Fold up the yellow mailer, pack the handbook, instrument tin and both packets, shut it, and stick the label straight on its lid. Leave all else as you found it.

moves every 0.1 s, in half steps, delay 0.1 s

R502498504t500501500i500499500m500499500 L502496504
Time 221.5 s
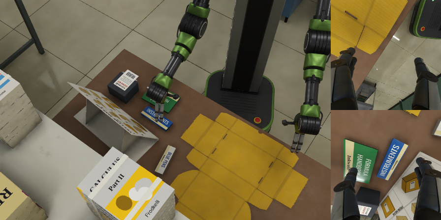C559 R491908506500600500483500402126t500425646i512574647m488574647e529825560 L644908463500600500517500598126t500575645i512426647m488426647e655815523

R518502504491496505500t500509500i500491500m500491500 L496496505500496500500
R544506511479490511500t500512500i500488500m500488500 L487492505500488500500
R571508519466486518500t500511499i500489499m500489499 L479490507499482498500
R591506527459484521500t500510499i500490499m500490499 L472486508499476498500
R614500538456484523500t500511500i500489500m500489500 L464484510499470498500
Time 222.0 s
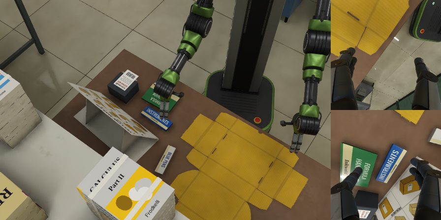C559 R497909507494599489488488401105t500438646i512560647m488560647e535832568 L642908463501600500511500599126t500575645i512426647m488426647e654815523

R631492544456486523500t500512500i500488500m500488500 L457482509499466498500
R642486552459488521500t500512500i500488500m500488500 L450480508499462498500
R645480553464490517500t500512500i500488500m500488500 L448480509499460498500
R644476556468492512500t500505500i500496500m500496500 L446478510499460498500
R642472557472494508500t500501500i500499500m500499500 L446478510499460498500
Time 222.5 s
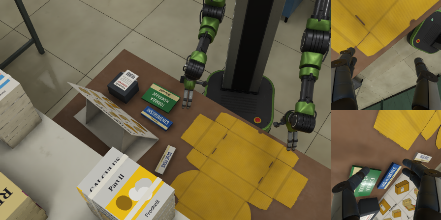C559 R523907515482591461500461408070t500456645i512543647m488543647e555845600 L633904464503600500487500599126t500575645i512426647m488426647e652816525

R643470559477496503500t500504500i500497500m500497500 L445476511500460500500
R641468559480496501500t500518498i500486499m500486499 L445474511500458500500
R639466559481496499500t500503500i500496500m500496500 L444472513501460502500
R639466559482496496500t500498500 L442472514501460502500
R639466559483494493500 L443470516499462503500
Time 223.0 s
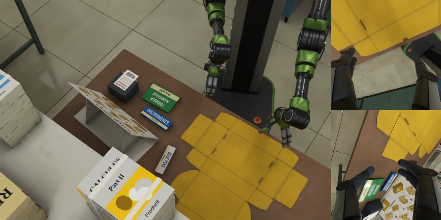C559 R551901525481583447504447415054t500464645i512536646m488536646e558844624 L622900466503600501460501592126t500575645i512426647m488426647e650820529

R639466559484494490500 L445468515498462505500
R637464560484492490500 L446468517498462505500
R625466554486494490500i500501500m500501500 L451470514498466505500
R588476540491494491500 L465480511
L483488507499488503500
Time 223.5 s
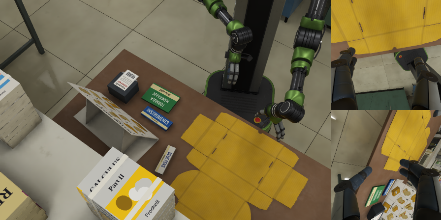C559 R577894536487577438504438422061t500460645i512539646m488539646e547842634 L611894469501600500438500579126t500575645i512426647m488426647e648824535

hold
L499498503
hold
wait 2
R501500502
hold
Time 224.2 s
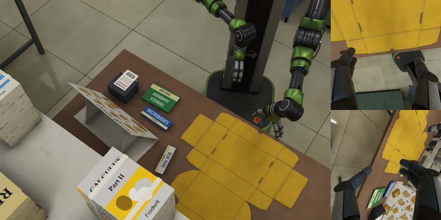C559 R581893538489577437504437422062t500460645i512539646m488539646e544841634 L610893469500600500436500577126t500575645i512426647m488426647e648825537

R504498503 L502498504
hold
R502498504
L501498502
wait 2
L501498502 B501501499
B504506494
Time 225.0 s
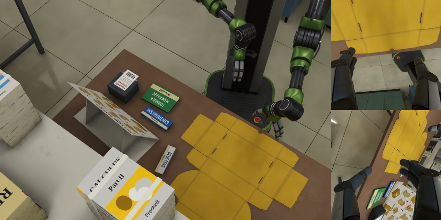C559 R581893538489577437504437422062t500460645i512539646m488539646e544841634 L610893469500600500436500577126t500575645i512426647m488426647e648826537

B510515485
R504500498 B516524475
B523533467
B528541460
B533547453
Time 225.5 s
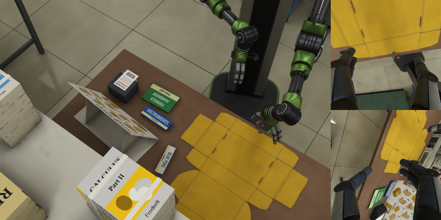C559 R583893533485577438499437422062t500460645i512539646m488539646e553841631 L607893463500600500441500581126t500575645i512426647m488426647e651825527

B537551447
B540554444
B541555443
B540555443
B539553444
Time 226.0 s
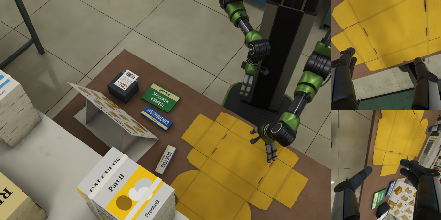C559 R589893515474577442484437424062t500460645i512539646m488539646e578841618 L600893442500600500457500590126t500575645i512426647m488426647e654825497

B536551448
B532546453
B527539460
B523532467
B516524476
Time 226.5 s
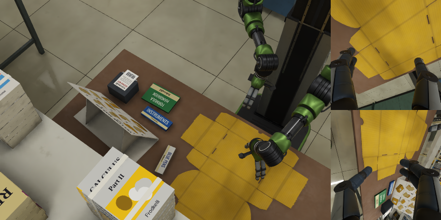C559 R592893498463577448471437428062t500460645i512539646m488539646e599841602 L589893424500600501474499597126t500575645i512426647m488426647e652826470

B510514485
hold
hold
hold
hold
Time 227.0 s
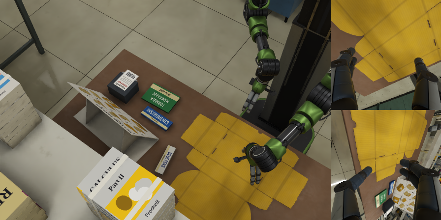C559 R591893494461577449467437429062t500460645i512539646m488539646e604841597 L585893420500600500479500598126t500575645i512426647m488426647e651826463

hold
hold
R503502499 L503502499
R502512501e500514500 L502512501e500512500
R502530504e500530500 L502528504e500530500
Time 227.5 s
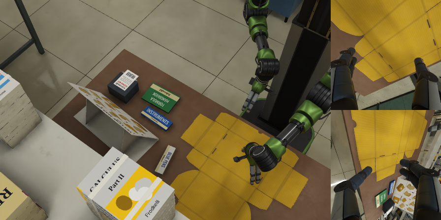C559 R591893494461577449467437429062t500460645i512539646m488539646e604841597 L585893420500600500479500598126t500575645i512426647m488426647e650825462

R502548504e501546498 L502548504e498544499
R501562503e501554498 L501560503e497550498
R502564501e501556498 L500564500e497552498
R500558500e501558498 L500558500e497554498
R502544501e501558498 L502544501e500558500
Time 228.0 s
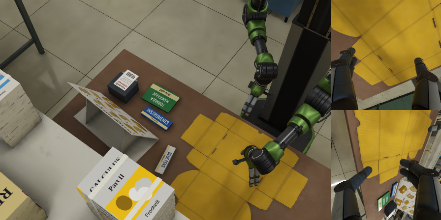C559 R591903495461577449467437429062t500460645i512539646m488539646e604849597 L585902421500600500479500598126t500575645i512426647m488426647e650833462

R502526501 L503526502
hold
hold
hold
L502500501
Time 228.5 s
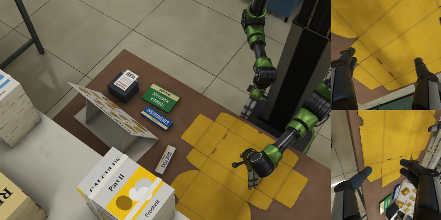C559 R591908495461577449467437430062t500460645i512539646m488539646e604856597 L585908421500600500479500598126t500575645i512426647m488426647e651841463

hold
hold
R522494500485504507500 L489498519499474497500
R543490498469510513500 L477500537501450496500
R560490498457512516500 L468502553502428494500
R564496498451512515500 L465506558502420494500
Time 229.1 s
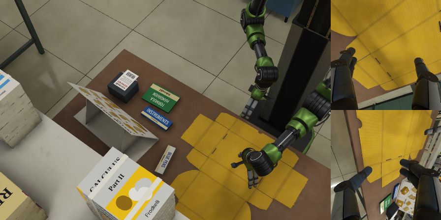C559 R593908494458573446468432434062t500460645i512539646m488539646e602856599 L583908423501600500469500595126t500575645i512426647m488426647e651842464

R556518493455510513500 L465518558503418495500
R545540487461506507500 L465536554505420496500
R526562484475504505500 L474568541506438499500
R509570484 L485590526503460499500
R500554490 L495578514
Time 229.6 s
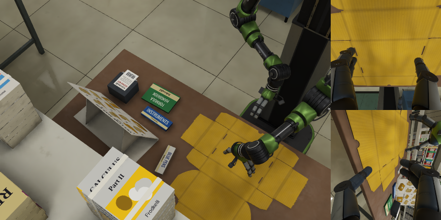C559 R603911492448551432470414458062t500460645i512539646m488539646e591854600 L576913433505600504425501566126t500575645i512426647m488426647e654847472

L500548507
R500512500
hold
hold
hold
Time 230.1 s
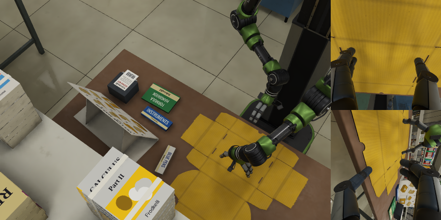C559 R603918491448550431470413460062t500460645i512539646m488539646e592855598 L575923435504600505420501560126t500575645i512426647m488426647e654847473

R501512496 L503512499
R498524492 L503526499
R497524493 L503536499
L502538501
R501504498498500499500 L502534501
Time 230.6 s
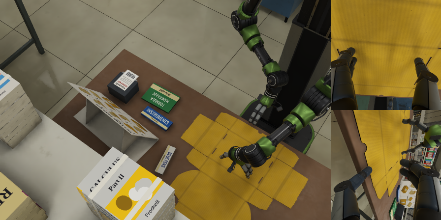C559 R602921490448550431470413460062t500460645i512539646m488539646e593855597 L576927435504600505420500560126t500575645i512426647m488426647e653846472

L502526501
L502520501
L502518501
hold
hold
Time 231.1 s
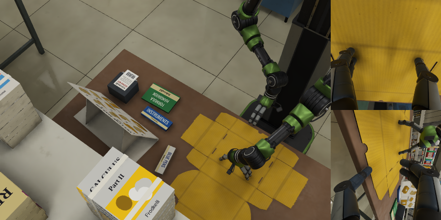C559 R602922490448550430470413460062t500460645i512539646m488539646e593855597 L575931435504600505420500560126t500575645i512425646m488426646e651845470

Li500502501
hold
R500500500 Li500503501
hold
Lm500501501
Li500504502m500502501
R498500499
hold
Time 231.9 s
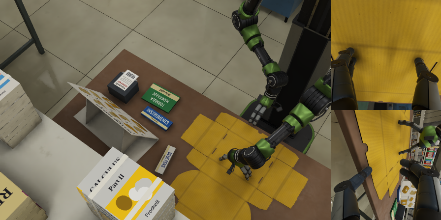C559 R602922490448550430470413460062t500460645i512539646m488539646e593855597 L575931435504600504420501560126t500575645i512425646m488426647e651844470

Li500505502
hold
R499500497
hold
Lt500499501i500505503
Li500506503
R498506499 L504518501
R498516499 L503524502503500499500m500502500
R495522497 L505526503t500499500
R492518490 Li500507502
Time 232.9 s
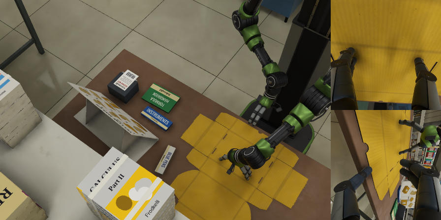C559 R602923490448550430470413460062t500460645i512539646m488539646e593855597 L575931435504600505420501560126t500575646i512425646m488426646e651844470

R489510485 L508526506t500499500
R485506483 L510526510m500502501
R487502484t500496501 L512524511i500508503
R489498488498500503500t500495501 L514524515i500509503
R491496489t500495501 L514524515
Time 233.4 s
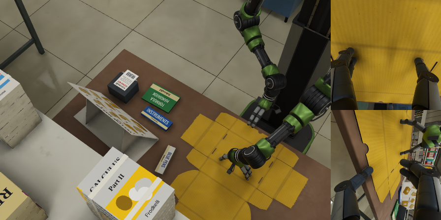C559 R601924488449551431469414460059t500462645i512539646m488539646e595856596 L575931435503600504420500560126t500575645i512424646m488426646e651844470

R491494492494500505500 L514524515i500509504
R493496493491500506500
R495496494489500509500t500498501 L514524515i500510504
R496498495488500511500t500500501 Lt500498501
R496498495488500511500
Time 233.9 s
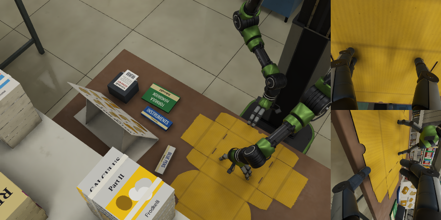C559 R601923488448548429471412462065t500456645i512539646m488539646e594856597 L575931435503600503420501560126t500575645i512425646m488426646e652845471

R495498497486500510500t500503501 Li500510504
R493496495485500511500 Li500511504m500501501
R495496494485500511500t500505501
R495496494485500511500t500507501 L514526515
R496496492486500510500t500509501
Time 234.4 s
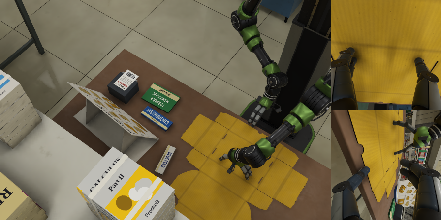C559 R601922488445540427476408468068t500454646i512539646m488539646e592855597 L575931435503600503420501560126t500576645i512425646m488426647e652845471

R494496491489500509500t500510501 Li500512504
R494494491489500509500t500512500
R494494488489500509500t500513500
R494492488t500514500 Lt500497502
R495492487t500515500 Li500513504
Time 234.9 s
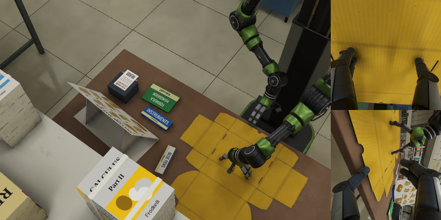C559 R601921489444535425479406472067t500454646i512539646m488539646e590855597 L575931435503600503420501560126t500576645i512425646m488426647e652845471

R493490485 Lt500496502
R493490483t500515499
R491490482t500515499 Li500513504
R491490482t500515499
R492490480 Lt500496501
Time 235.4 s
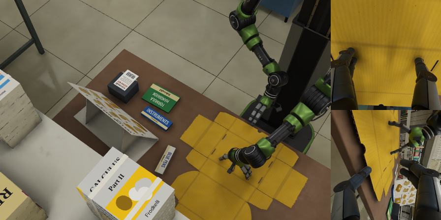C559 R601920489444534425480406472061t500461645i512539646m488539646e590855597 L575931435503600503420500560126t500576646i512425646m488426647e652845471

R492494490t500501500
R499492497t500491500 Li500514505
R498490499t500490500 Lt500495502
R498490499t500493500
R498490496
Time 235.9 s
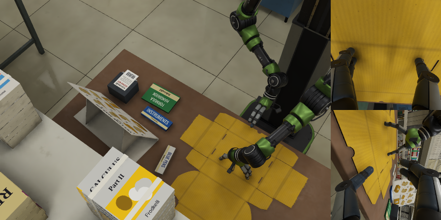C559 R600918487443531424481405475059t500462645i512539646m488539646e591855597 L575931435504600503420501560126t500576645i512425646m488426647e652846472

R497486493501500498500 Lm500502500
R494480491504500498500 Lt500494502i500515505
R490474486509500494500
R486470481514500490500 Lt500494503
R483470476519500486500 Lm500502501
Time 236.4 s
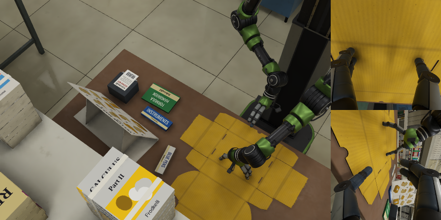C559 R599914485444534425480406472061t500460645i512539646m488539646e592855597 L575931436504600503420501560126t500576645i512425646m488426646e652846472

R481470472521500483500
R488478479523500482500 L512526511i500516505
R501492498521500483500 L512526508
R517512521521500483500 L510526507
R530532540520500485500 L507526505m500502501
